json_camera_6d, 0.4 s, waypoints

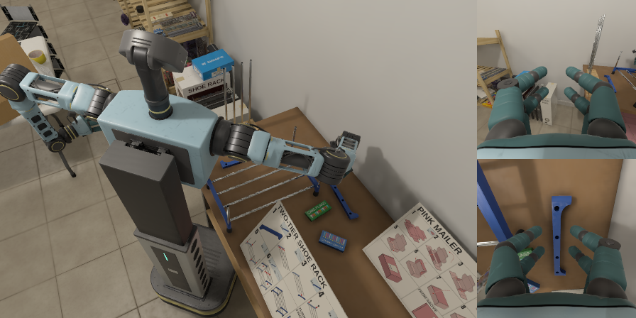R 416 65 1425, 0 59 81, 95 -25 18, 40, tips 18 -28 131, 19 28 131, -19 28 131, -19 -28 131. L -555 -188 1384, 76 -54 37, 66 61 -44, 26, tips 19 21 131, 19 -21 131, -19 -21 131, -19 21 131. Base. Camera 1273, -1 -59 -81
{"right": {"position": [0.416, 0.065, 1.425], "rotation": [-0.310, -0.765, 0.564, 0.951, -0.252, 0.181], "gripper": 0.040, "thumb": [0.018, -0.028, 0.131], "index": [0.019, 0.028, 0.131], "middle": [-0.019, 0.028, 0.131], "ring": [-0.019, -0.028, 0.131]}, "left": {"position": [-0.555, -0.188, 1.384], "rotation": [-0.009, -0.578, -0.816, 0.655, 0.613, -0.442], "gripper": 0.026, "thumb": [0.019, 0.021, 0.131], "index": [0.019, -0.021, 0.131], "middle": [-0.019, -0.021, 0.131], "ring": [-0.019, 0.021, 0.131]}, "base": [0.000, 0.000, 0.000]}

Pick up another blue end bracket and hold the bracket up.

{"right": {"position": [0.417, 0.105, 1.480], "rotation": [-0.310, -0.765, 0.565, 0.951, -0.252, 0.180], "gripper": 0.040, "thumb": [0.018, -0.029, 0.131], "index": [0.019, 0.028, 0.131], "middle": [-0.019, 0.029, 0.131], "ring": [-0.019, -0.029, 0.131]}, "left": {"position": [-0.555, -0.188, 1.384], "rotation": [-0.011, -0.579, -0.816, 0.655, 0.612, -0.443], "gripper": 0.026, "thumb": [0.019, 0.021, 0.131], "index": [0.019, -0.021, 0.131], "middle": [-0.019, -0.021, 0.131], "ring": [-0.019, 0.021, 0.131]}, "base": [0.000, 0.000, 0.000]}
